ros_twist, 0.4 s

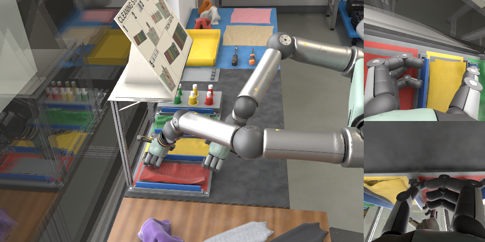R 609 106 27, 45 3 -89, -18 98 -6, 0, tips 0 0 145, 23 11 108, 0 11 108, -23 11 108. L 845 120 33, 58 -19 -79, 18 -92 35, 107, tips 0 98 131, 23 -11 108, 0 -26 146, -23 -11 108. Base. Camera 257 1256 1097, 29 -76 -58, -95 -31 -7

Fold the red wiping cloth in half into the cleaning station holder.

right_twist: {linear: {x: -0.001, y: 0.002, z: 0.009}, angular: {x: 0.00, y: 0.00, z: 0.00}}
right_gripper: {position: 0.000}
right_thumb: {thumb_x: 0.000, thumb_y: 0.000, thumb_z: 0.000}
right_index: {index_x: 0.000, index_y: 0.000, index_z: 0.000}
right_middle: {middle_x: 0.000, middle_y: 0.000, middle_z: 0.000}
right_ring: {ring_x: 0.000, ring_y: 0.000, ring_z: 0.000}
left_twist: {linear: {x: -0.001, y: 0.001, z: 0.011}, angular: {x: 0.00, y: 0.00, z: 0.00}}
left_gripper: {position: 0.110}
left_thumb: {thumb_x: 0.000, thumb_y: 0.000, thumb_z: 0.000}
left_index: {index_x: 0.000, index_y: 0.000, index_z: 0.000}
left_middle: {middle_x: 0.000, middle_y: 0.000, middle_z: 0.000}
left_ring: {ring_x: 0.000, ring_y: 0.000, ring_z: 0.000}
cmd_vel: {linear: {x: 0.000, y: 0.000}, angular: {z: 0.000}}
